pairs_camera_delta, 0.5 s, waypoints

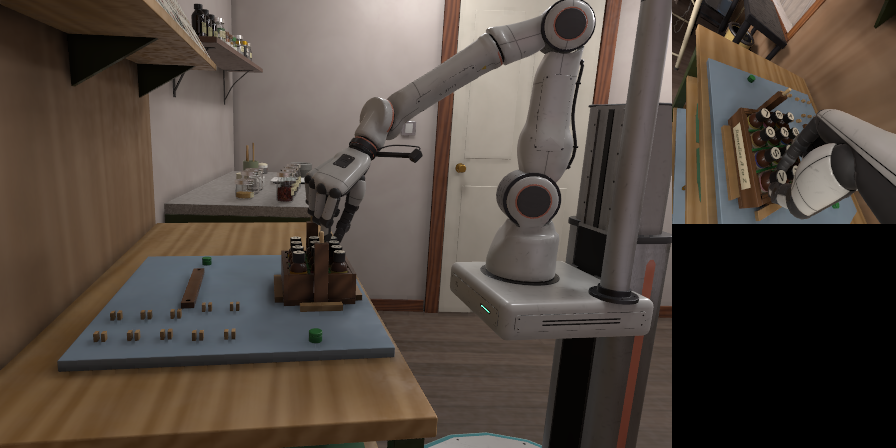R -9 28 1059, -19 93 31, -61 14 -78, 8, tips 22 45 177, 22 84 178, 9 64 89, -14 61 79, -31 60 72. Base. Camera 365, 2 -98 -21

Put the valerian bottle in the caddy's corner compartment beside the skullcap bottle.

position x=+0 y=+1 z=+1 grip=+4 thumb thumb_x=+0 thumb_y=-3 thumb_z=+0 index index_x=+0 index_y=+3 index_z=+0 middle middle_x=+0 middle_y=+0 middle_z=+0 ring ring_x=+0 ring_y=+0 ring_z=+0 little little_x=+1 little_y=-1 little_z=+1 | base forward=+0 left=+0 turn_left=+0.0
